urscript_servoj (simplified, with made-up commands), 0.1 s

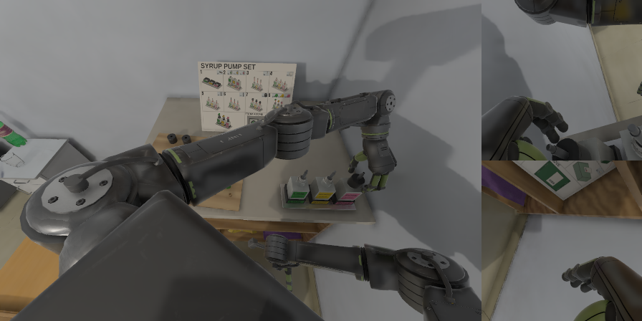R joints 57 2 -125 94 -135 95 -82, 241 -77 686, -35 -56 -75, 91 -4 -40, 96, tips 15 -12 123, 21 106 124, 4 106 125, -13 107 122, -28 104 102. L joints 80 -13 -73 16 106 -91 -99, 532 -74 942, -1 -1 -100, 59 81 -2, 52, tips 15 -15 124, 24 -85 125, 6 -78 124, -10 -42 59, -22 -41 54. Torso joints 458. Base. Head 37 53. Camera 83 45 1418, 47 36 -80, 61 -79 0
right: servoj([0.9876, 0.0403, -2.1866, 1.6327, -2.3525, 1.6549, -1.4370])
right: rq_move(0)
right: set_thumb([0.015, -0.012, 0.123])
right: set_index([0.021, 0.106, 0.124])
right: set_middle([0.004, 0.106, 0.125])
right: set_ring([-0.013, 0.107, 0.122])
right: set_little([-0.028, 0.104, 0.102])
left: servoj([1.3898, -0.2322, -1.2737, 0.2819, 1.8513, -1.5900, -1.7212])
left: rq_move(118)
left: set_thumb([0.015, -0.015, 0.124])
left: set_index([0.024, -0.085, 0.125])
left: set_middle([0.006, -0.078, 0.124])
left: set_ring([-0.010, -0.042, 0.059])
left: set_little([-0.022, -0.041, 0.054])
set_torso([0.458])
set_base([0.000, 0.000, 0.0000])
set_head([0.6527, 0.9286])

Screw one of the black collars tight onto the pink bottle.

right: servoj([0.9861, 0.0396, -2.1874, 1.6287, -2.3533, 1.6525, -1.4383])
left: servoj([1.4272, -0.1708, -1.2817, 0.4159, 1.8872, -1.6064, -1.6269])
left: rq_move(112)
left: set_thumb([0.015, -0.013, 0.124])
left: set_index([0.024, -0.081, 0.125])
left: set_middle([0.006, -0.083, 0.125])
left: set_ring([-0.010, -0.040, 0.065])
left: set_little([-0.021, -0.040, 0.058])
set_torso([0.459])
set_base([0.000, 0.000, -0.0002])
